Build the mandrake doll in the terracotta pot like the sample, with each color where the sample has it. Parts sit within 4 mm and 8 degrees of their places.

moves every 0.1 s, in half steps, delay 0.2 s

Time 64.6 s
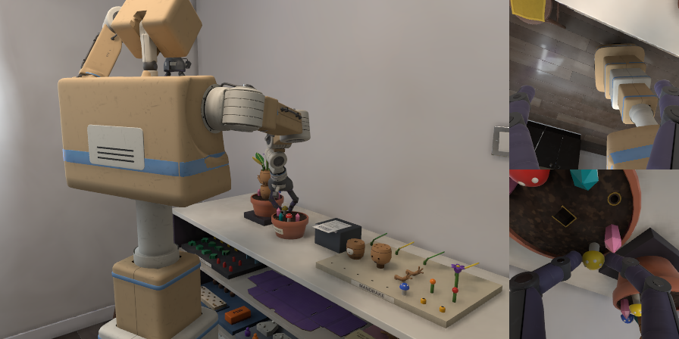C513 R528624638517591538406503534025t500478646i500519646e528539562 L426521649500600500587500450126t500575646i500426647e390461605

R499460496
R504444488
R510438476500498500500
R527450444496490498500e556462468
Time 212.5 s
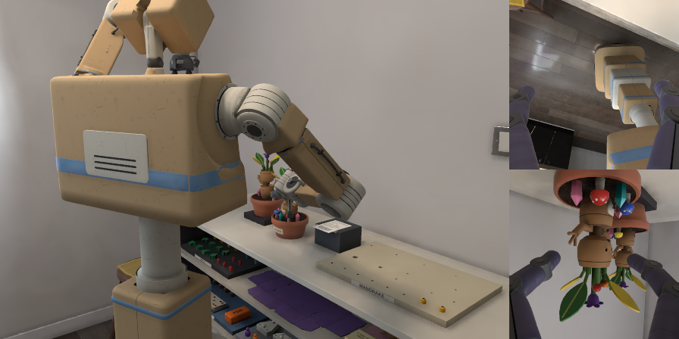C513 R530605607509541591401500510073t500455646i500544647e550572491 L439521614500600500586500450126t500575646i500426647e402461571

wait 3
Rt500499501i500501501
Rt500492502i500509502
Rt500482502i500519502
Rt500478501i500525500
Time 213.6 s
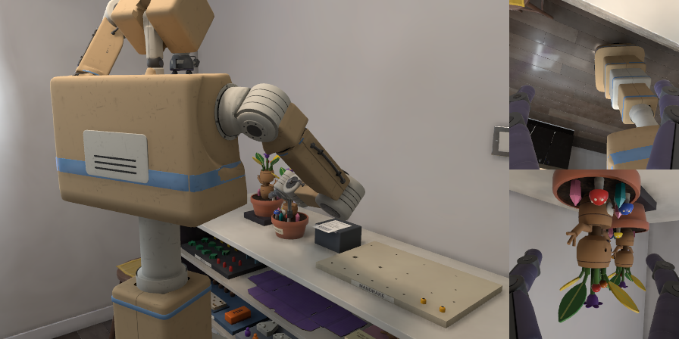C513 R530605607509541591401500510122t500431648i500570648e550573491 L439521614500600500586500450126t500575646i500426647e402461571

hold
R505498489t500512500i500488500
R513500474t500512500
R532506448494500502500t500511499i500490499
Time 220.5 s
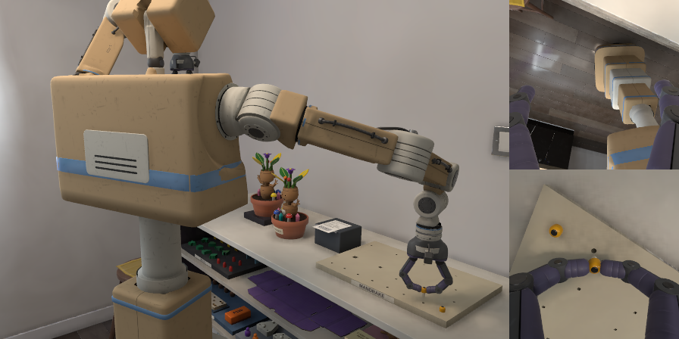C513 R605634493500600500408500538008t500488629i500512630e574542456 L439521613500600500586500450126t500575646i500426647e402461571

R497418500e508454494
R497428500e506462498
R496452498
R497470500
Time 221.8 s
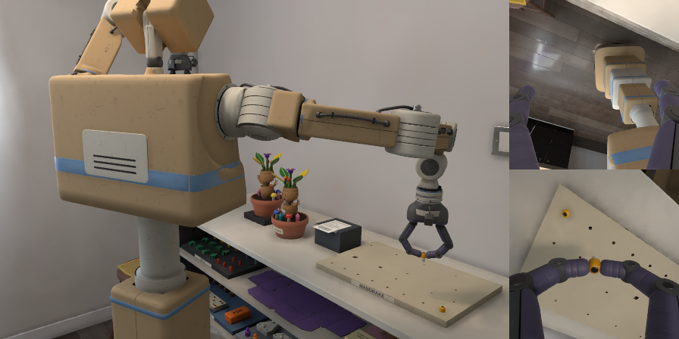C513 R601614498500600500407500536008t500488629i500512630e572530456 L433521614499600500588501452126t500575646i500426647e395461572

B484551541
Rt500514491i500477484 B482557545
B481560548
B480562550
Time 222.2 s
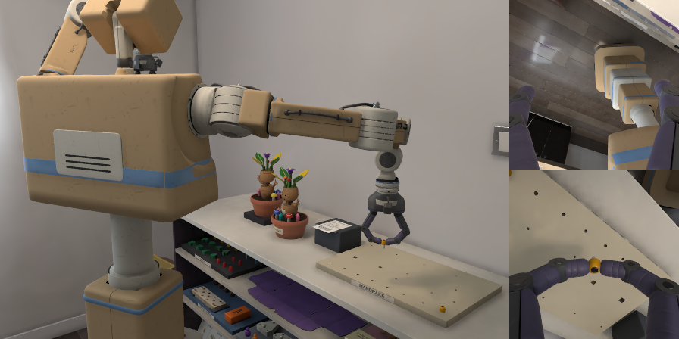C513 R582613517500600500404500527008t500488629i500512630e560530470 L402521617500600500592500461126t500575646i500426647e374460571

B480561549
B482556545
B485549539
B488541533
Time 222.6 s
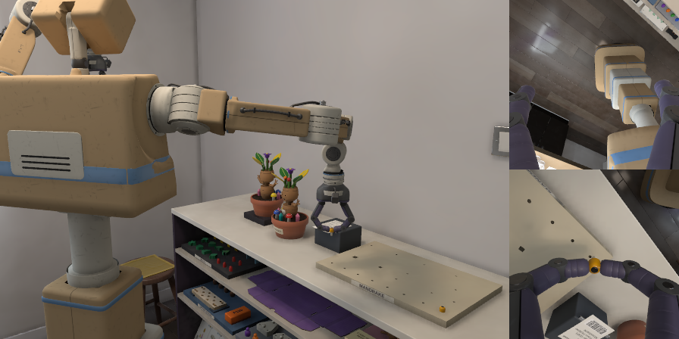C513 R551613542500600500401500513008t500488629i500512630e536530492 L359521615500600500597500474126t500575646i500426647e339461566

B491531525
B494518515
hold
hold
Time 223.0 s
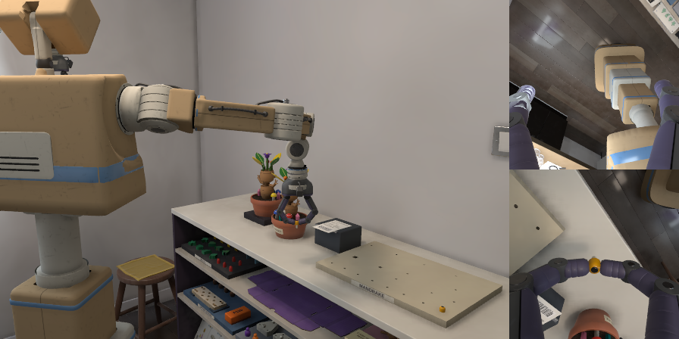C513 R529612556501600500400501504008t500488629i500512630e516530507 L331521611500600500599500483126t500575646i500426647e313461559

hold
hold
hold
hold
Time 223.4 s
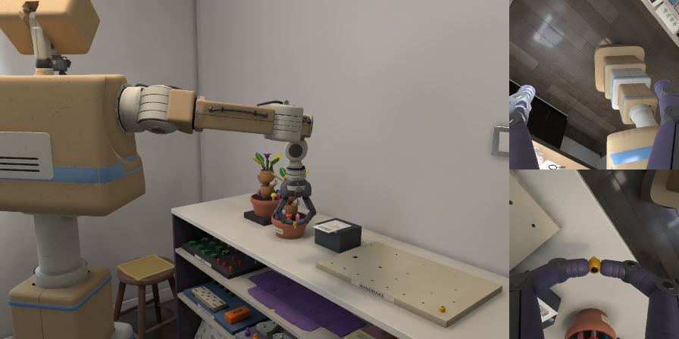C513 R530613556500600500400500503008t500488629i500512630e516530507 L333521611500600500599500483126t500575646i500426647e312461558

hold
hold
hold
hold
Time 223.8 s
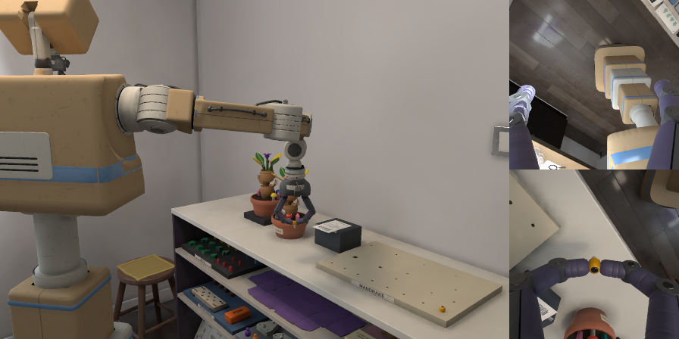C513 R530613555500600500400500504008t500488629i500512630e516530507 L332521611500600500599500483126t500575646i500426647e312461558

R497496500
R499498508
R501502522
R504508544e485506555
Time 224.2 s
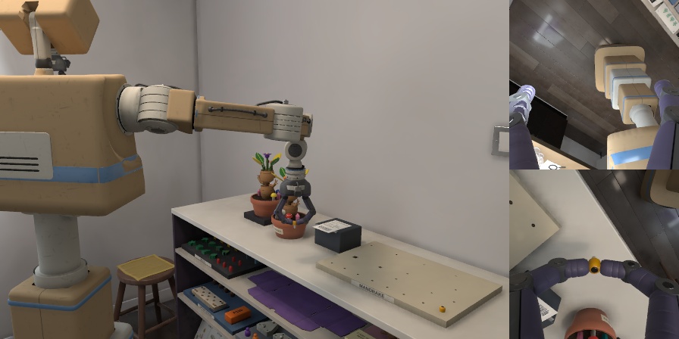C513 R530613556500600500400500504008t500488629i500512630e516530507 L332521611500600500599500483126t500575646i500426647e312461558

R506514564e476502583
R509516582500500497500e461498604
R513516591503500490500
R510510584512502472500
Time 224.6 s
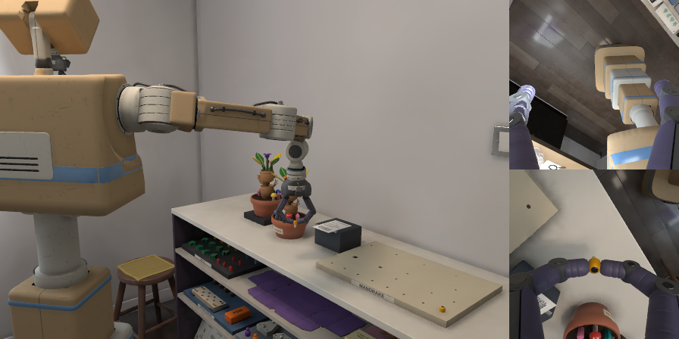C513 R531616566500600500400500504008t500488629i500512630e514531517 L332521611500600500599500483126t500575646i500426647e312461558

R502504572521502453500
R497494561527504442500
R493486556531504439500
R488478555531502439500
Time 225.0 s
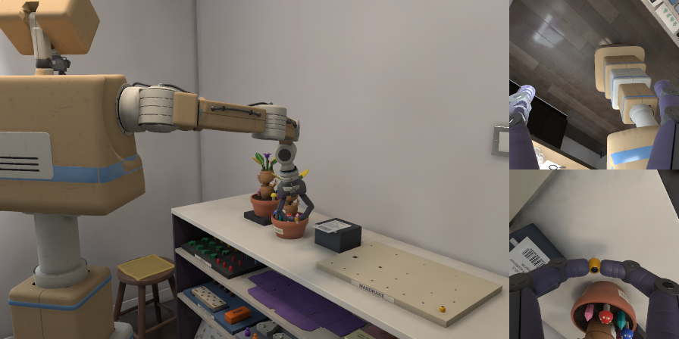C513 R534618585527596511404527506008t500488629i500512630e509533527 L332521611500600500599500483126t500575646i500426647e312460558

R484474553529502440500
R480474551529502440500
R473478548529502440500
R464480543529502440500
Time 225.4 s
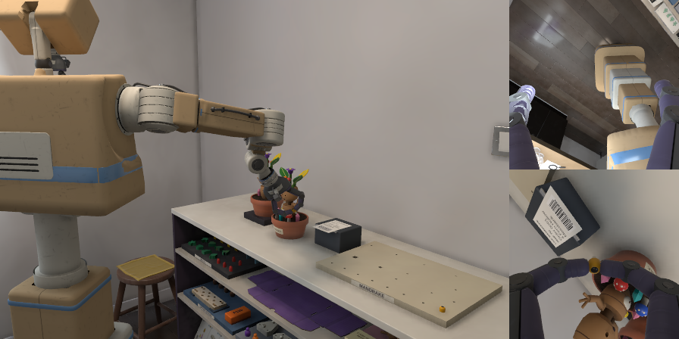C513 R533614596561575526421559516008t500488629i500512630e507536529 L332521611500600500599500483126t500575646i500426647e312461558

R456484541531502439500
R451490537529502440500
R451494535528502443500
R451494535525500448500
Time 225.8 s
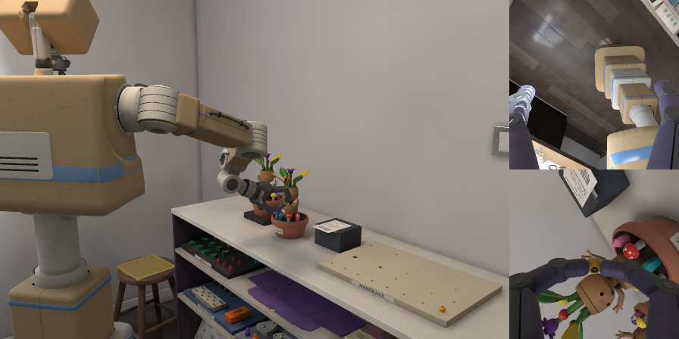C513 R526610606585538537450581532008t500488629i500512630e497546540 L332521611500600500599500483126t500575646i500426647e312461558

R461492535520500459500
R481492533513500474500
R504490527506500488500
R519494516
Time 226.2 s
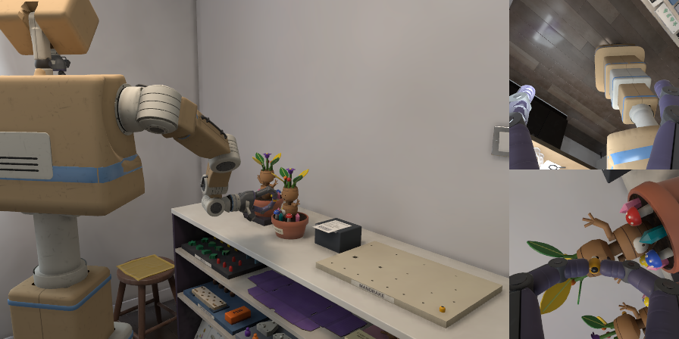C513 R518609615592500539480586547008t500488629i500512630e472558552 L332521611500600500599500483126t500575646i500426647e312461558

R521496509
R515496504500498500500
hold
hold
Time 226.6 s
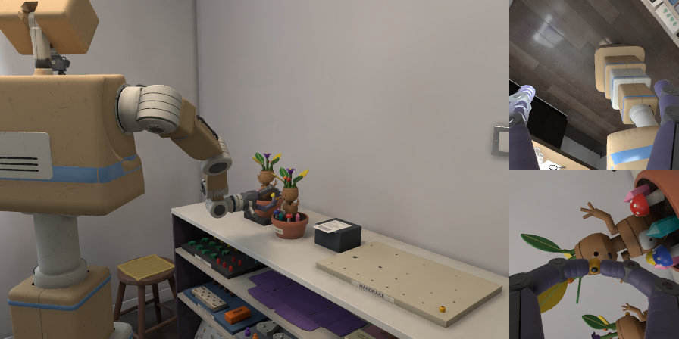C513 R521608618592498539481586547008t500488629i500512630e469558552 L332521611500600500599500483126t500575646i500426647e312461558

hold
hold
Rt500513492i500476483
R501494494
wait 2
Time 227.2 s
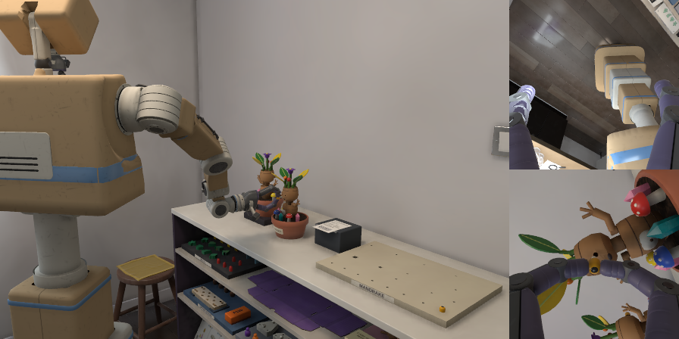C513 R522608618592498540481586547008t500488630i500512630e470558552 L332521611500600500599500483126t500575646i500426647e312461558

hold
R502496499
R502494503498500501500
R503494505498498501500
R503494505500498503500
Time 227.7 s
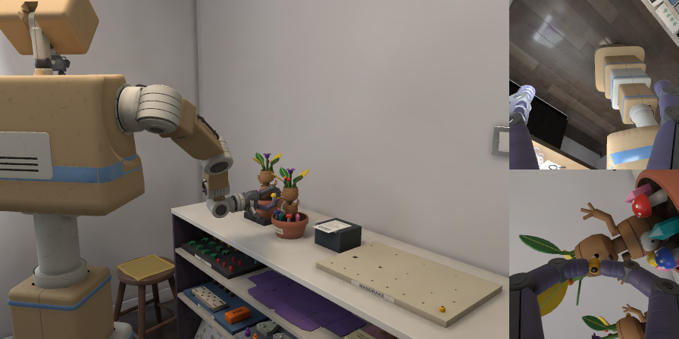C513 R522608618592498540481586547008t500488630i500512630e470558552 L332521611500600500599500483126t500575646i500426647e312461558

R501496502
hold
hold
hold
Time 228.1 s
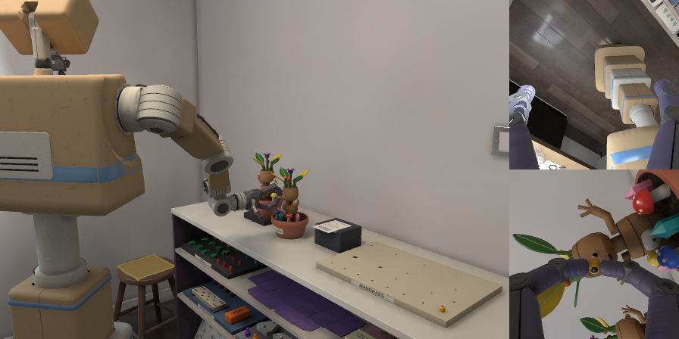C513 R523608620591500541479586546008t500488630i500512630e470558553 L332521611500600500599500483126t500575646i500426647e312461558

R500496497
R504496499500498500500
R507496500
R507494500
R504494499
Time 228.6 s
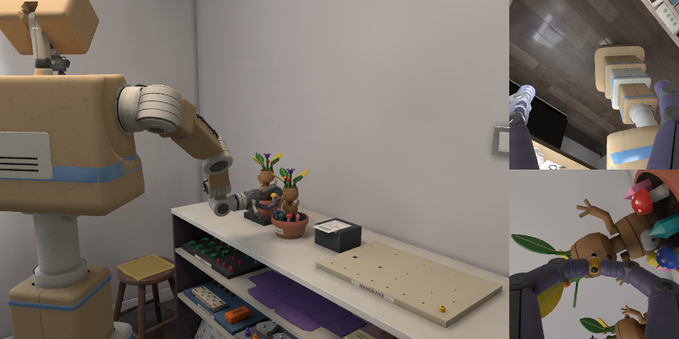C513 R524608620591500541479586546008t500488630i500512630e470558553 L332521611500600500599500483126t500575646i500426647e312461558

R502494499
R500496497
R500496497
R500496497
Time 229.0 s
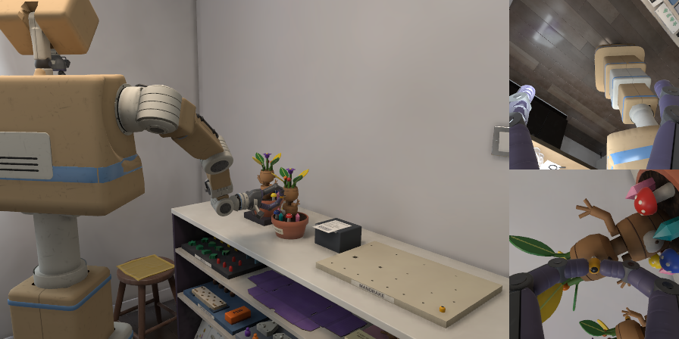C513 R525608621591500542479586546008t500488630i500512630e470558553 L332521611500600500599500483126t500575646i500426647e312461558

R500494497
hold
hold
hold
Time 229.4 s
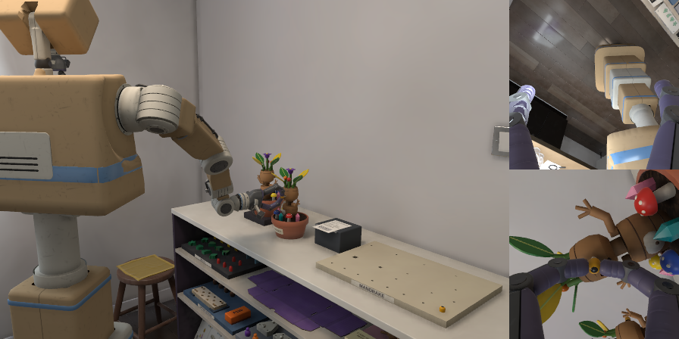C513 R525608621591500542479586546008t500488630i500512630e470558553 L332521611500600500599500483126t500575646i500426647e312461558

hold
hold
R500496497
R504496499
R507496500
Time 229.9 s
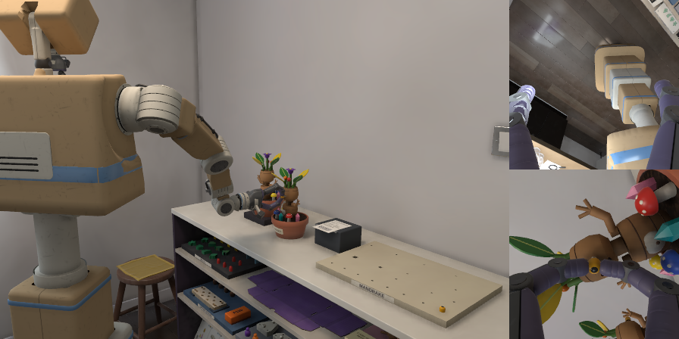C513 R526608621591500542479586546008t500488630i500512630e469558553 L332521611500600500599500483126t500575646i500426647e312461558

R508494501
R506494501
hold
hold
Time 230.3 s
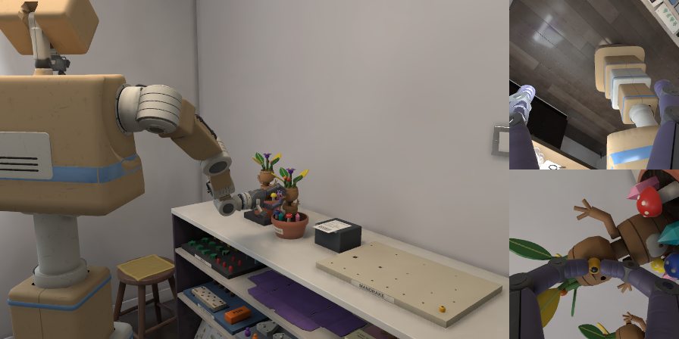C513 R528608622591500542479586546008t500488630i500512630e468559553 L332521611500600500599500483126t500575646i500426647e312461558

hold
hold
hold
hold
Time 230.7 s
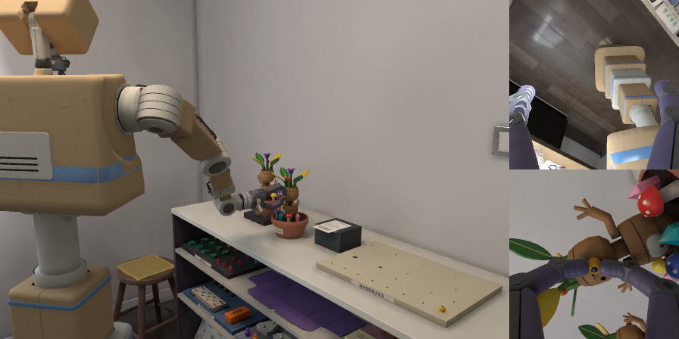C513 R528608622591500542479586546008t500488630i500512630e468559553 L332521611500600500599500483126t500575646i500426647e312461558

hold
hold
hold
Rt500508495i500485490
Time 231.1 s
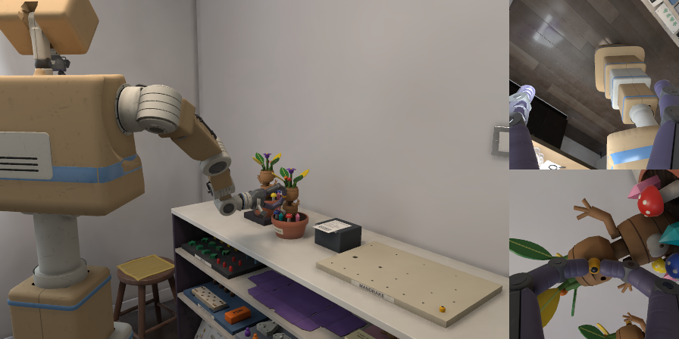C513 R528608622591500542479586546008t500488630i500512630e468559553 L332521611500600500599500483126t500575646i500426647e312461558

R501496494t500501499i500497499
Rt500498500i500501500
Rt500496500i500504500
Ri500504500
Rt500498500
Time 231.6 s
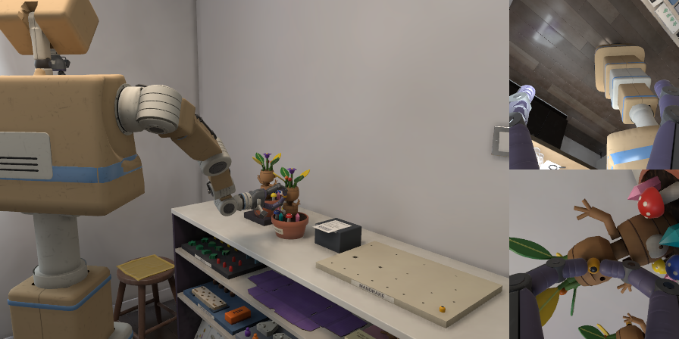C513 R528608622591500542479586546011t500486630i500513630e468559553 L332521611500600500599500483126t500575646i500426647e312461558

R498494497
R497494495i500502500
R486494490
R475494486
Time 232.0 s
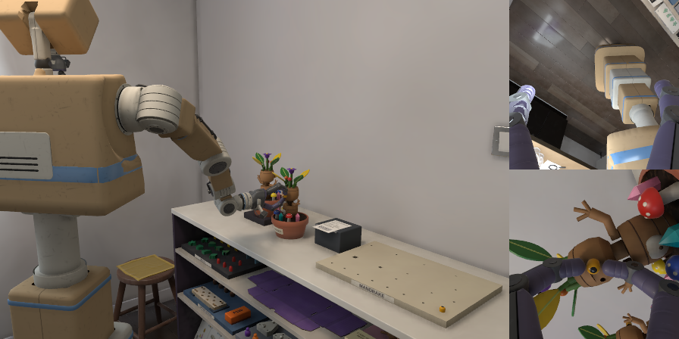C513 R528608622591500542479586546016t500483630i500516630e468559553 L332521611500600500599500483126t500575646i500426647e312461558

R469494480
R469492473e510492500
R472484454
R474476440
